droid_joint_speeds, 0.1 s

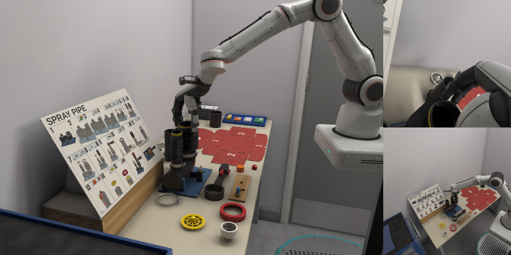R joints -14 31 92 -61 58 78, 726 57 213, 0 0 -100, 63 -78 0, 86, tips 21 15 176, 34 120 178, 9 124 178, -14 57 88, -31 57 80. Torso joints 568. Base. Camera 573 1182 586, 11 -94 -32, -99 -12 1

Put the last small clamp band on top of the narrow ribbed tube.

[0.01, -0.15, -0.09, 0.07, 0.21, -0.29, 0.40, 0.000, 0.000, 0.000, 0.000, 0.000, 0.000, 0.003, -0.015, 0.005, 0.000, -0.003, 0.013, 0.000, 0.000, 0.000, 0.000, 0.000, 0.000, 0.00]
